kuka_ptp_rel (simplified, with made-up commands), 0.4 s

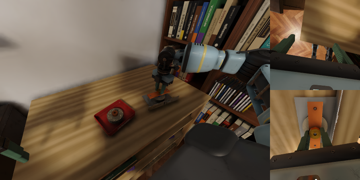R joints 140 70 -110 100 -85 85 -63, 500 -430 67, 0 0 -100, -100 -4 0, 30. L joints 135 47 -86 118 -77 97 -107, 440 193 159, 0 0 -100, 0 -100 0, 110. Torso joints 313. Base. Head -35 40. Camera 212 -49 444, 63 -44 -64, -57 -82 0

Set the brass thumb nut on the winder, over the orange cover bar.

R: PTP_REL {A1 0.61, A2 -0.10, A3 -0.63, A4 -0.08, A5 0.19, A6 -0.24, A7 44.60}
R: GRIP(0.0)
L: PTP_REL {A1 0.12, A2 -0.06, A3 0.07, A4 -0.09, A5 0.10, A6 0.10, A7 -0.01}
SET_torso({t1 -1.0})
